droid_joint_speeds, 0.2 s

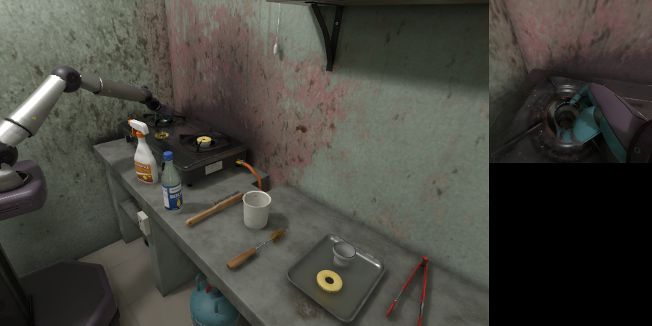R joints -30 58 -14 54 29 24 22, 757 355 128, 5 49 -87, 99 -11 0, 37, tips 17 10 124, 15 79 125, 6 46 63, -10 43 56, -22 42 50. Torso joints 547. Base. Camera 219 -1069 636, 55 69 -47, 79 -61 3

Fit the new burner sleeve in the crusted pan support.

[0.01, 0.01, 0.01, 0.00, 0.00, 0.00, -0.01, 0.76, -0.004, -0.047, 0.011, -0.005, 0.052, 0.015, 0.000, 0.000, 0.000, 0.000, 0.000, 0.000, 0.000, 0.000, 0.000, 0.000, 0.000, 0.000, 0.00]
